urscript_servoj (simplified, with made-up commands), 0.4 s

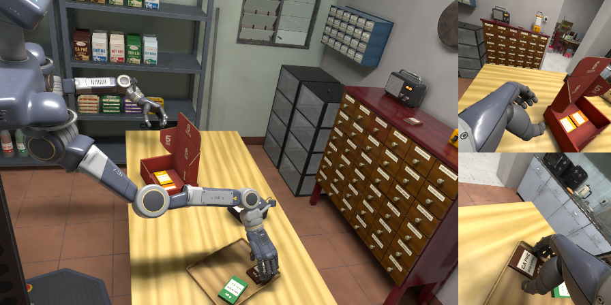R joints 33 63 -49 27 6 -70 78, 618 -528 853, -1 0 -100, 15 -99 0, 66, tips 15 6 125, 21 87 125, 4 87 126, -12 88 122, -27 89 109. L joints 71 63 -83 80 112 -55 1, 536 234 999, -10 -76 -64, -99 13 0, 45, tips 15 -17 124, 21 -76 125, 4 -77 125, -13 -77 122, -27 -79 109. Torso joints 621. Base. Camera 23 -1070 1727, 50 70 -51, 85 -50 15
right: servoj([0.5744, 1.0929, -0.8510, 0.4648, 0.1056, -1.2290, 1.3541])
right: rq_move(79)
right: set_thumb([0.015, 0.006, 0.125])
right: set_index([0.021, 0.087, 0.125])
right: set_middle([0.004, 0.087, 0.126])
right: set_ring([-0.012, 0.088, 0.122])
right: set_little([-0.027, 0.089, 0.109])
left: servoj([1.2436, 1.1042, -1.4512, 1.3978, 1.9560, -0.9513, 0.0113])
left: rq_move(137)
left: set_thumb([0.015, -0.017, 0.124])
left: set_index([0.021, -0.076, 0.125])
left: set_middle([0.004, -0.077, 0.125])
left: set_ring([-0.013, -0.077, 0.122])
left: set_little([-0.027, -0.079, 0.109])
set_torso([0.621])
set_base([0.000, 0.000, 0.0000])

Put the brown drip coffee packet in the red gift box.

right: servoj([0.5555, 1.0877, -0.8484, 0.4124, 0.0997, -1.1830, 1.3672])
right: set_thumb([0.015, 0.005, 0.125])
left: servoj([1.2425, 1.1043, -1.4512, 1.3972, 1.9558, -0.9510, 0.0118])
left: rq_move(136)
set_base([0.000, 0.000, -0.0002])
